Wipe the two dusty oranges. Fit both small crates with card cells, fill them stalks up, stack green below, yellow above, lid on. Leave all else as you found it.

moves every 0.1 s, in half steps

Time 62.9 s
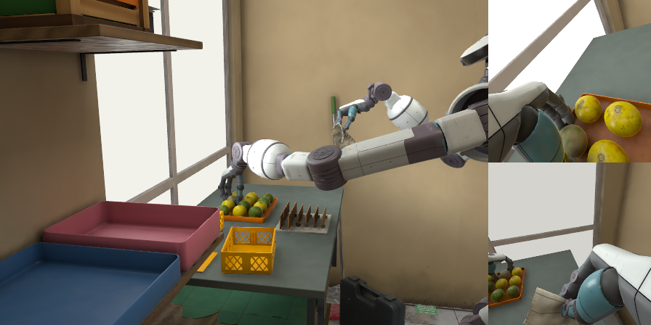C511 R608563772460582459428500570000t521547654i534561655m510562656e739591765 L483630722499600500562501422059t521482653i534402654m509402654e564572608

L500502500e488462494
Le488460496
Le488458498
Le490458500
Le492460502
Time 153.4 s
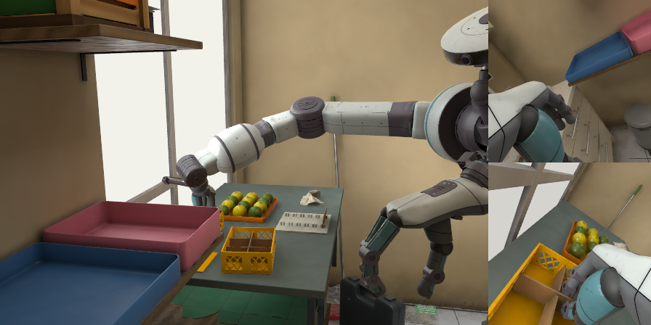C511 R460627644503600506533493594000t521547653i534566655m509568654e554536642 L555573403480598496596520519060t521482654i534403655m509402655e695542364

R500498500
R500494500t500499500i500501500m500501500
R500486500t500499500i500501500m500501500
R500466500t500497500i500503500m500503500
R500442500t500496500i500504500m500504500
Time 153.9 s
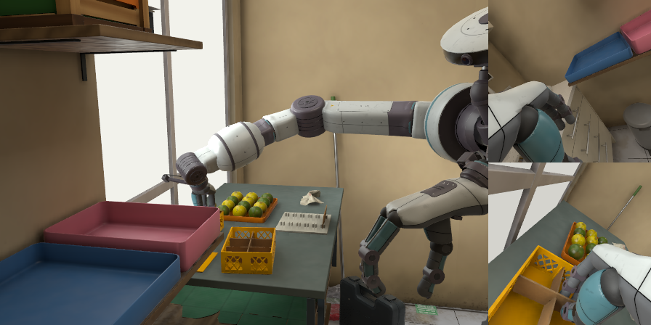C511 R460623644503600506533493594004t521545653i534567655m509570654e554534643 L555573403480598496596520519060t521482654i534403655m509402655e695542364

R506420500500496500500i500506500
R514412503500488500500t501499500i500505500m500502500
R532426505500476500500m500501500
R550448506498466500500m500501500e559458580
R572474509498462498500
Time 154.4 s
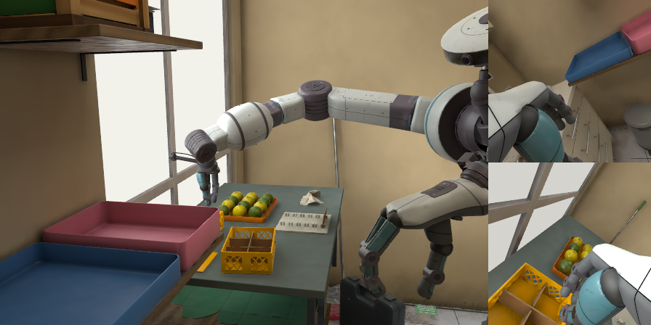C511 R466605644502600507518493598011t521542653i534574655m509574654e563522654 L555573403480598496596520519060t521482654i534403655m509402655e695542364

R584488511496460498500
R592498511496460498500
R596500512496462500500
R598502512498462500500e601504588
R598502512498460498500e603512582
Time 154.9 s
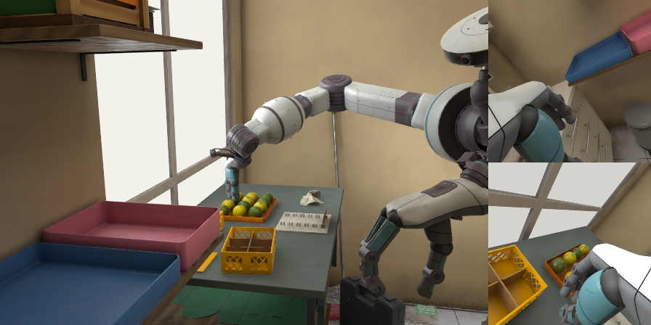C511 R489604647499600506483494598012t521542653i534574655m509574654e586518678 L555573403480598496596520519060t521482654i534403655m509402655e695542364

R596502514496460498500e607520576
R596502514496462498500
R596502514496462498500
R596500512498462498500
R596502512498462498500
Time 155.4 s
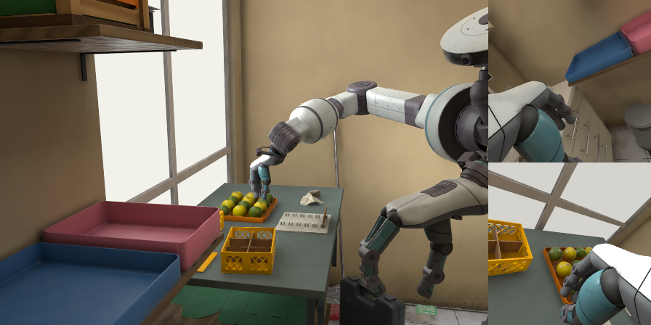C511 R511604650499600504453496588012t521542653i534574655m509574654e615524696 L555573403480598496596520519060t521482654i534403655m509402655e695542364

R596502512496460498500
R596500512496460498500
R596502512496462500500
R596502512498462500500e656582516
R596502512498460500500
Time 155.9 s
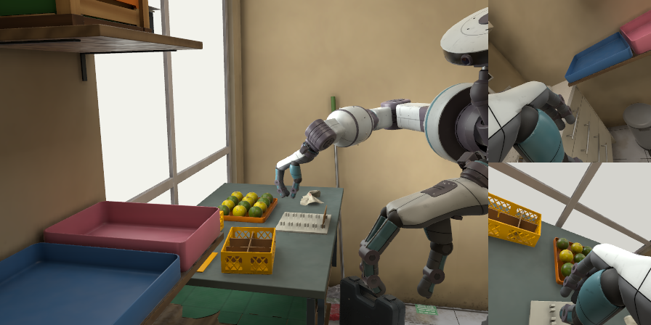C511 R539604653498600502423497564012t521542653i534574655m509574654e653543705 L555573403480598496596520519060t521482654i534403655m509402655e695542364

R596502514498460498500
R594502514496462498500
R590504511496462498500e649566466
R584512511496462500500e638548457
R566528508498470500500e612532462
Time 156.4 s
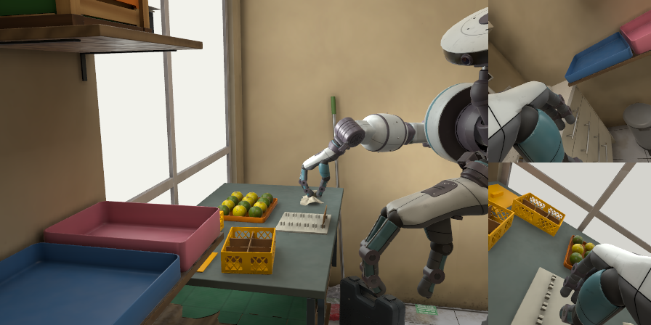C511 R562606656499600501406498534012t521542653i534574655m509574654e692561698 L555573403480598496596520519060t521482654i534403655m509402655e695542364

R546542506498482500500
R524548503498492498500
R510544502
R502526502
hold
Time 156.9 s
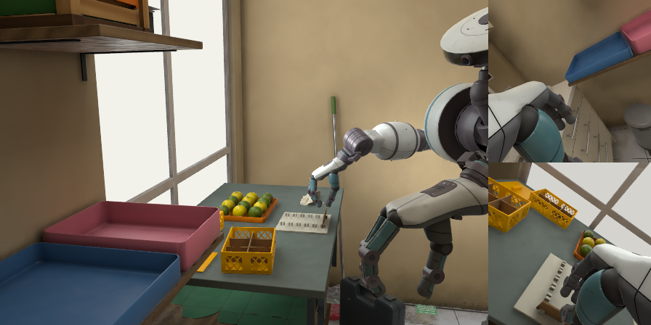C511 R569615657499600500403499526012t521542653i534574655m509574654e703564694 L555573403480598496596520519060t521482654i534403655m509402655e695542364

R500500500
hold
R498504500
R498516500
R496532502
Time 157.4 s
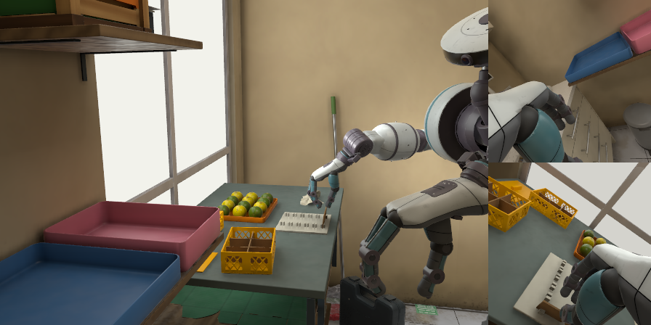C511 R569617657499600500403499526012t521542653i534574655m509574654e702564694 L555573403480598496596520519060t521482654i534403655m509402655e695542364

R498542502
R498544502500498498500
R500538500
R500530500500500500500e498496502
R500516500
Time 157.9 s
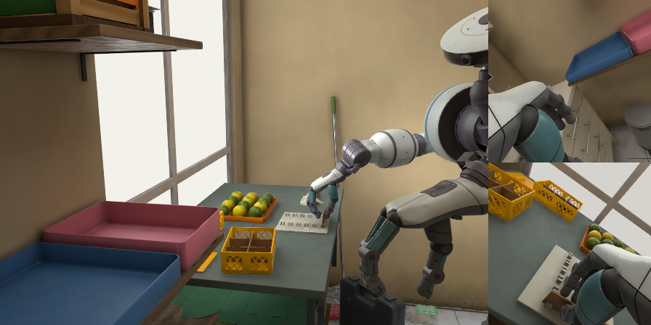C511 R568627657500600500403500525012t521542653i534574655m509574654e701565694 L555573403480598496596520519060t521482654i534403655m509402655e695542364

hold
hold
hold
hold
hold
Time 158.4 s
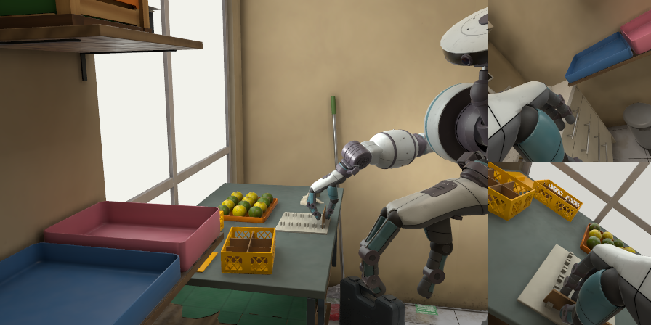C511 R568627658500600500403500525012t521542653i534574655m509574654e701564694 L555573403480598496596520519060t521482654i534403655m509402655e695542364

hold
hold
hold
hold
R500502500t500502500i499498500m500498500
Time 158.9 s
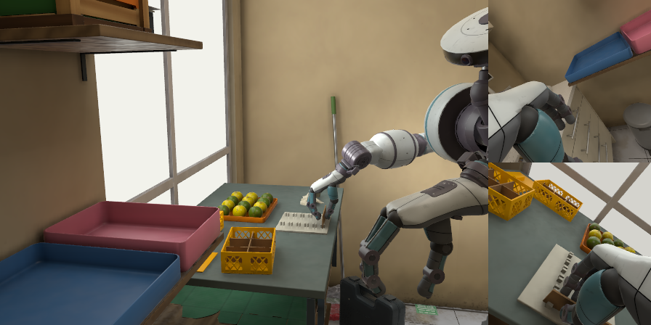C511 R568627658500600500403500525012t521542653i534574655m509574654e701564694 L555573403480598496596520519060t521482654i534403655m509402655e695542364

Rt500505500i499495500m500495500
hold
Rt500504500i500495500m500495500
Rt500504500i500495500m500495500
R500496500t500504500i500495500m500495500
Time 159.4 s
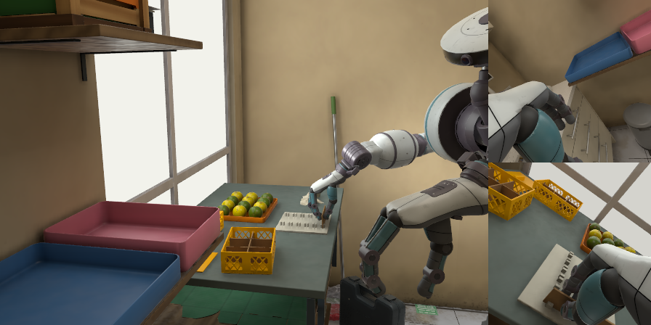C511 R568628658500600500403500525001t521547653i534568655m509568655e701564694 L555573403480598496596520519060t521482654i534403655m509402655e695542364

R500474500t500503499i500499499m500499499
R500446500t501507497i499498498m499499498
R498418500502496500500t501510496i499497498m499498497
R490404496502490500500m499496498e486488507
R466410491500478500500e461474521
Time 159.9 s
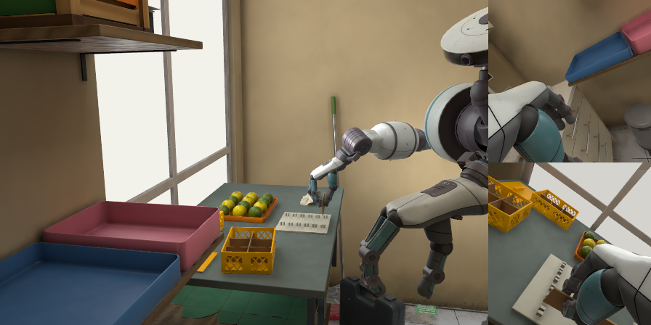C511 R568612657499600501403499522000t521549653i534568655m509568654e701564695 L555573403480598496596520519060t521482654i534403655m509402655e695542364

R441430484500468498500i499495499
R415460477500466498500
R397482472500466500500
R393494470500468500500
R393496470500468500500
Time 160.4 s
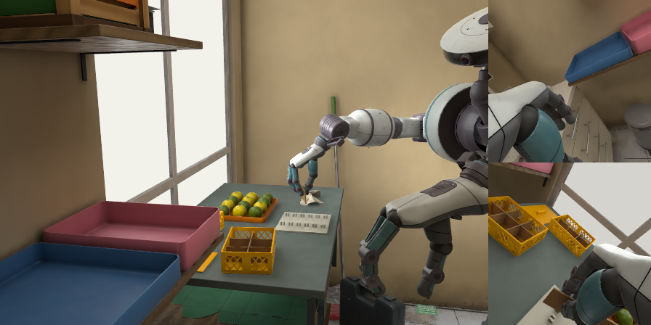C511 R549602652500600501400500497000t521548653i533567655m509568654e676553703 L555573403480598496596520519060t521482654i534403655m509402655e695542364

R393496470500468502500
R393496470498468502500
R393498470498468502500
R393498472500468502500
R393498472500468502500
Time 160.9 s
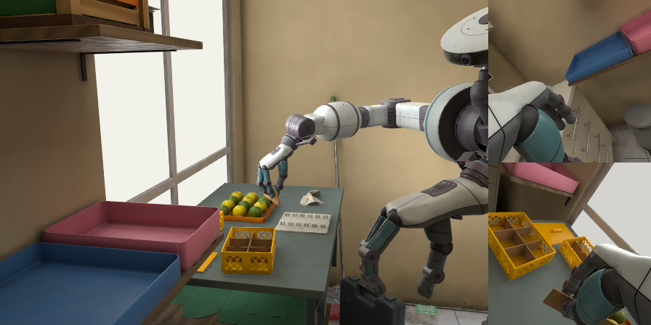C511 R522601644500600500405500468000t521548653i533567655m509568654e645538704 L555573403480598496596520519060t521482654i534403655m509402655e695542364

R393496470500470502500e381444477
R393496470500470502500e381454469
R393498470500468500500e383462464
R393496472500468502500e384466456
R393498470500468502500e386476450
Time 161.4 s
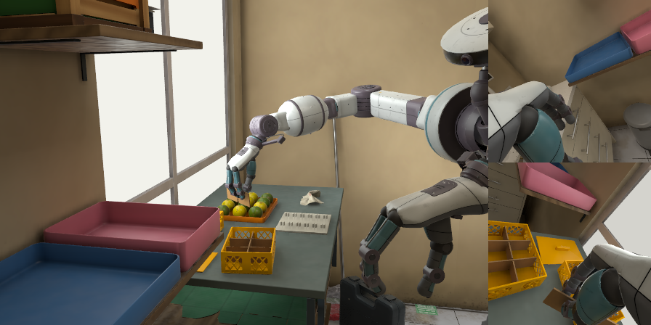C511 R491599635500600501420500441000t521548653i533567655m509568654e614526696 L555573403480598496596520519060t521482654i534403655m509402655e695542364

R395498472500470502500e386490444
R393496470500468500500e388502438
R393496472500468502500
R397502472500470502500
R417522477502476502500
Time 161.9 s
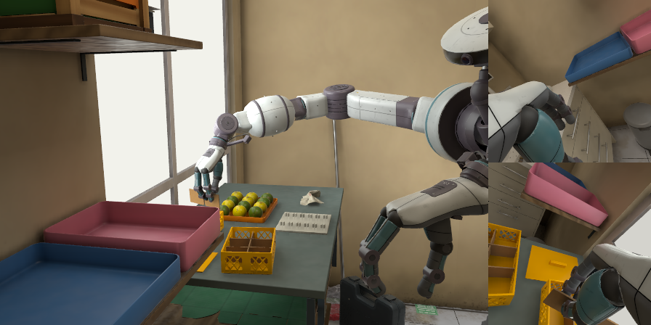C511 R464599628500600500439500421000t521548653i533567655m509568654e584526678 L555573403480598496596520519060t521482654i534403655m509402655e695542364

R441538482502482502500
R468546493
R488540500
R500524502500500502500
hold
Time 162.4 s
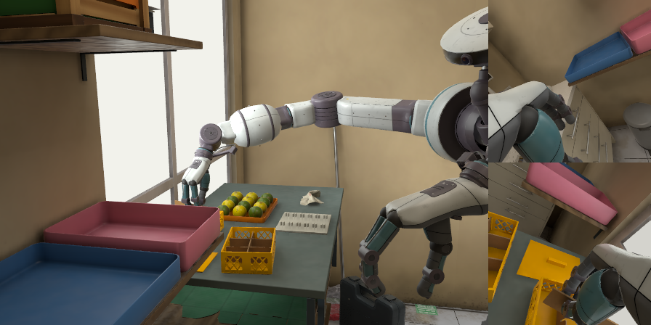C511 R456608625499600501446500416000t521548653i533567655m509568654e575532670 L555573403480598496596520519060t521482654i534403655m509402655e695542364

hold
hold
R498506498490502502500
R496512498480502503500
R496516502484502503500
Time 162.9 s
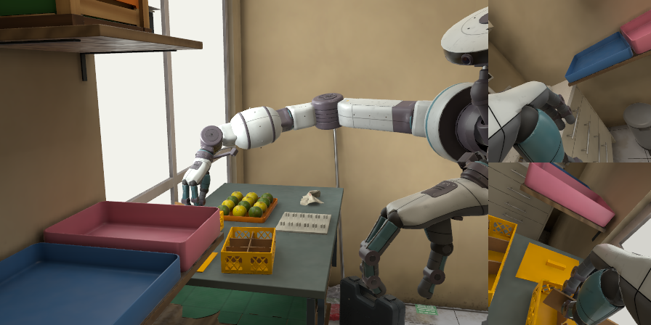C511 R456609625498600496446496416000t521548653i533567655m509568654e576535671 L555573403480598496596520519060t521482654i534403655m509402655e695542364

R498514502492500502500
R500514500498492502500
R502516500500484500500
R502514504500474500500
R502512508500466500500
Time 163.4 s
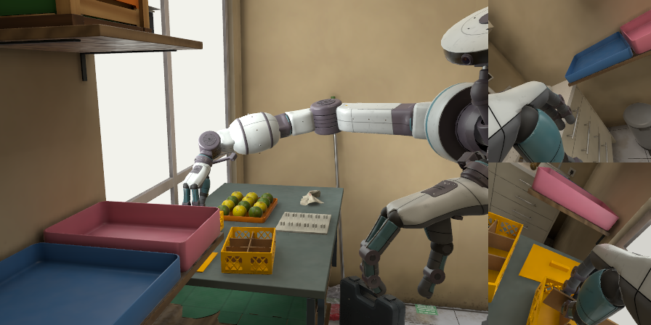C511 R456612625498600490454490412000t521548653i533567655m509568654e574539669 L555573403480598496596520519060t521482654i534403655m509402655e695542364

R502512510500464500500
R500510508500470500500
R502514504500482498500
R500520502
R500526500
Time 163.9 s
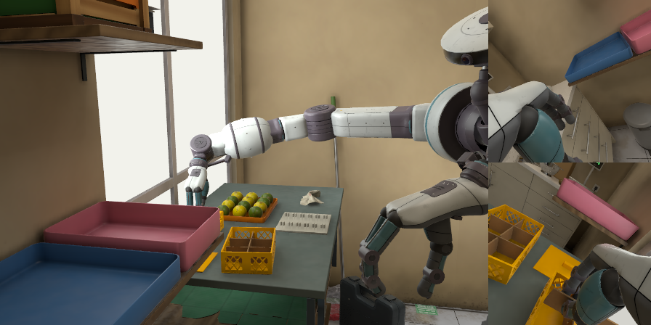C511 R456616627500599490474490404000t521548653i533567655m509568654e567543662 L555573403480598496596520519060t521482654i534403655m509402655e695542364

R500532502
R500536500t500508498i499495498m500497499
R500536500
R500532500
R500526500
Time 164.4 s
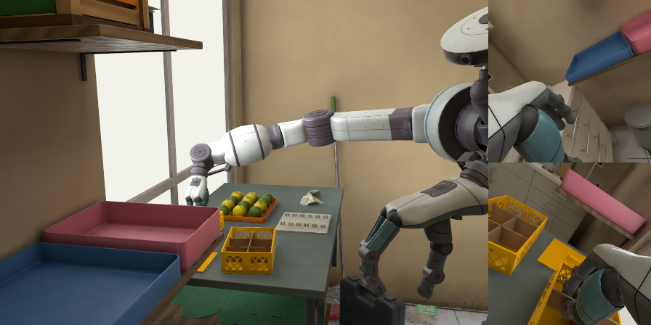C511 R456625627500600490474491404000t521548653i533566655m509568654e566548660 L555573403480598496596520519060t521482654i534403655m509402655e695542364

R500516500
hold
hold
hold
hold
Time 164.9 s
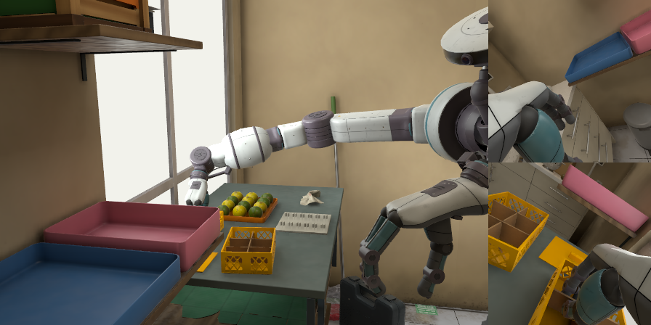C511 R456627627500600490474491404000t521548653i533566655m509568654e566549660 L555573403480598496596520519060t521482654i534403655m509402655e695542364

R500502500t501506498i499496498
Rt500502499i500499499m500499499
Rt500499500i500501500m500501500
R500498498
R500494498t500499500i500501500m500501500e498488500
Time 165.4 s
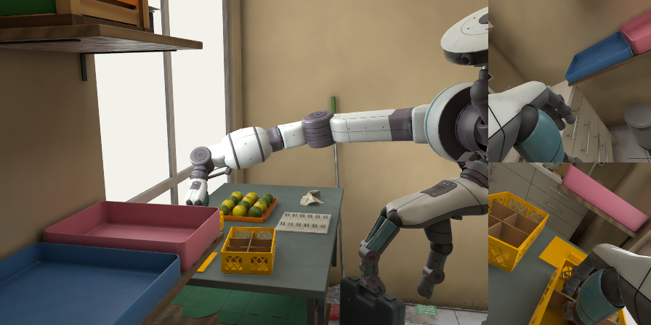C511 R456627627500600490474491404002t521546653i533568655m509569654e566549660 L555573403480598496596520519060t521482654i534403655m509402655e695542364

R500488500t500499500i500501500m500501500
R500472500t500497500i500503500m500503500
R500458500t500495500i500506500m500505500
R500446500t500497500
R500444500
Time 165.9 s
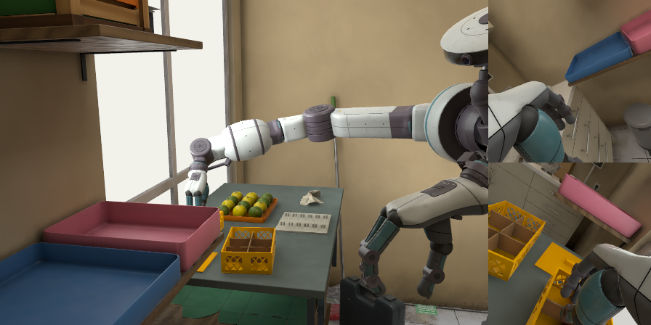C511 R456618627500600490474491404011t521542653i534574654m509574654e567543661 L555573403480598496596520519060t521482654i534403655m509402655e695542364

R500454502
R500464502
R500484500
hold
R500500500
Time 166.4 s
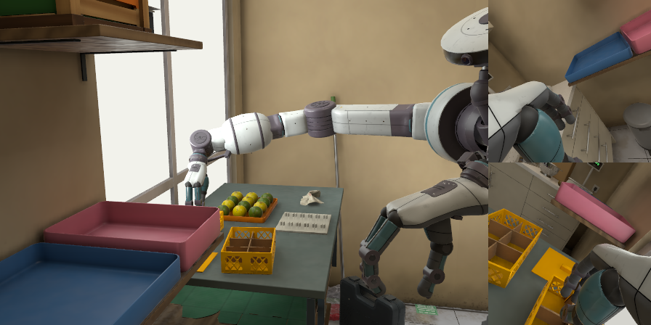C511 R456611627500600490474491404012t521542653i534574655m509574654e568540662 L555573403480598496596520519060t521482654i534403655m509402655e695542364

R500500500
hold
Rt500494501i500508502m499496497
Rt500477503i498526504m498484482
Rt500460502i493542502m499479460
Rt501456499i489543497m500487451
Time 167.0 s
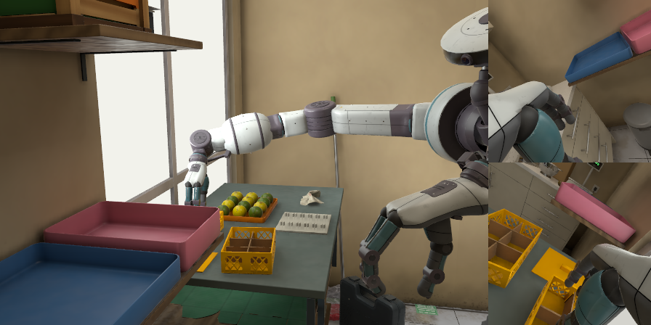C511 R456611627500600490474491404048t521513656i530608658m507554624e568540662 L555573403480598496596520519060t521482654i534403655m509402655e695542364

Rt501466496i491530494m501498460
Rt500481496i494514496m501501478
hold
Rt500497499
R502500504t500502501i500498501
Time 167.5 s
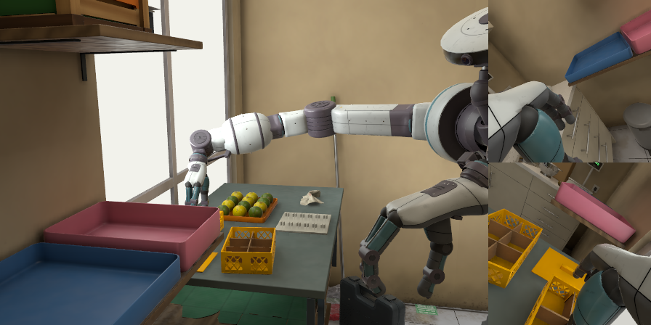C511 R456611627500600490474490404083t521487652i522627654m508554593e568540662 L555573403480598496596520519060t521482654i534403655m509402655e695542364

R513500525502506500500t500506501i500496501
R526500549502514500500t500509501i500492501
R541498576502522500500t500511501i500491501
R551500592500526500500t500510500i500490500
R552498600502528500500t500507500i500490500
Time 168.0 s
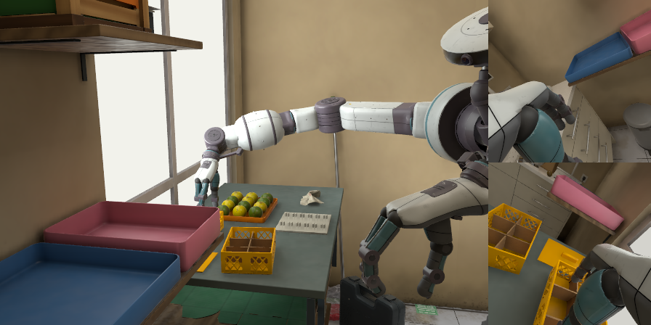C511 R465611643499600492458492409062t521501656i522614655m509554593e579537674 L555573403480598496596520519060t521482654i534403655m509402655e695542364

R552500600502528500500i500490499
R552500598502528500500t500501498i500490500
R552500598502530500500t500505500i500490500e578480553
R552500598502530500500t500508500i500494500
R552498598502528500500t500510500i500495500
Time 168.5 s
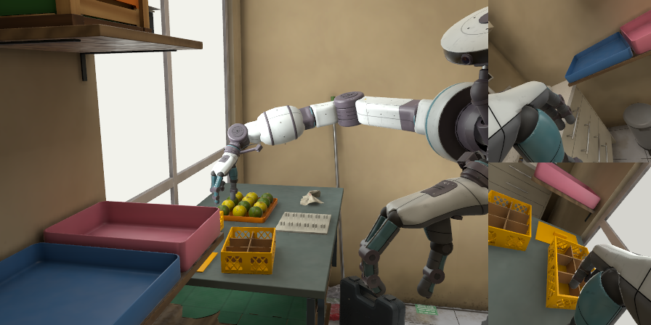C511 R478611669497600494436494423048t521508653i522600655m509554593e600533689 L555573403480598496596520519060t521482654i534403655m509402655e695542364

R552502600502528498500t500511500i500496500
R550500600502528498500t500499500i500498500
R552500598502528500500t500504500i500493500m500500499
R550502594504526500500t500501500i500499500m500501500
R545514582504524500500t500505500
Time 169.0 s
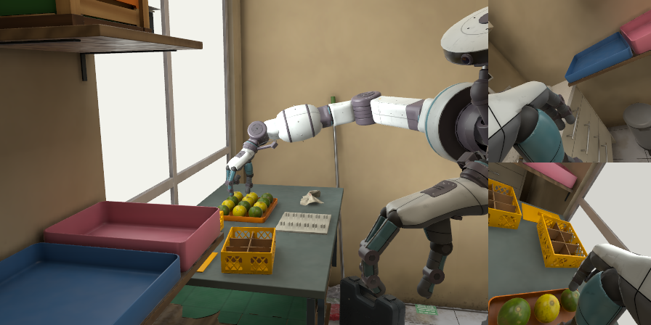C511 R491612694496600497420495441039t521515653i522595655m509554592e619534698 L555573403480598496596520519060t521482654i534403655m509402655e695542364

R534526565502520500500t500501500i500502500m500500501
R520536541t500504500i500501500
R507538518500504498500
R500526504
R500510500502500500500
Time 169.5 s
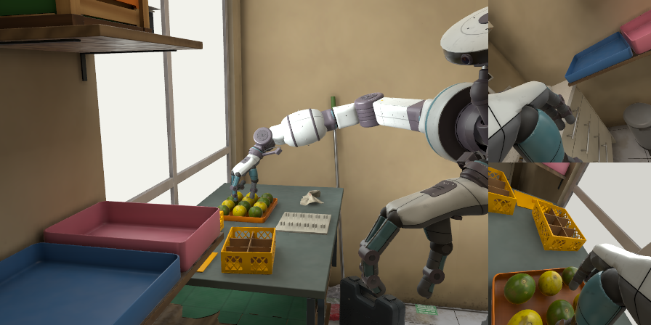C511 R495619702497600497416496447036t522519653i522596655m509554593e622536699 L555573403480598496596520519060t521482654i534403655m509402655e695542364

hold
hold
hold
hold
R498522508
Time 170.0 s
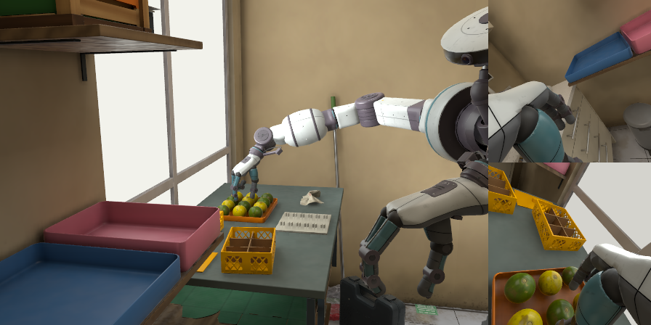C511 R495620702496600498416496446036t522519653i522596655m509554593e623536700 L555573403480598496596520519060t521482654i534403655m509402655e695542364

R495544514
R498554512498502500500
R498544504
R500526500500500500500
hold
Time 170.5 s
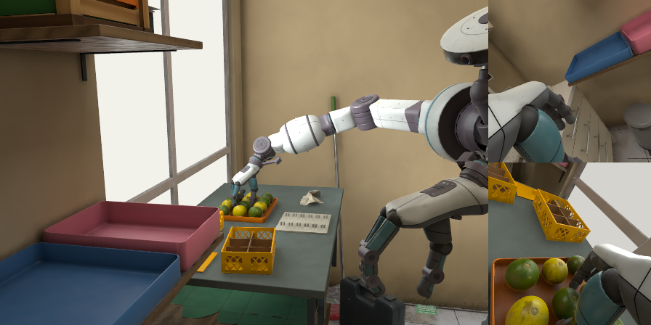C511 R494629704496600497415495447036t522519653i522596655m509554593e619538698 L555573403480598496596520519060t521482654i534403655m509402655e695542364

R502500500
hold
Rt500501500i500498500
Rt500505500i500495500
hold
Rt500505500i500495500
